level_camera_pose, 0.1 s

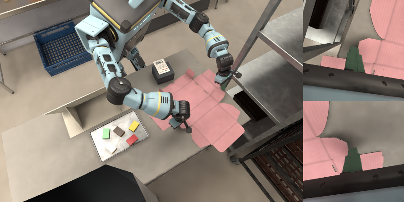R 126 967 361, -1 100 0, -78 -1 -62, 0. L 433 964 606, 23 94 -26, -78 1 -63, 0. Base. Camera 1010, -2 88 47, 100 2 0
R532742340499600500422499438000 L608741402523594474422501437000 B500500500

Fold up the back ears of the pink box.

R530741339500600501422500438000 L610740402522594473422500437000
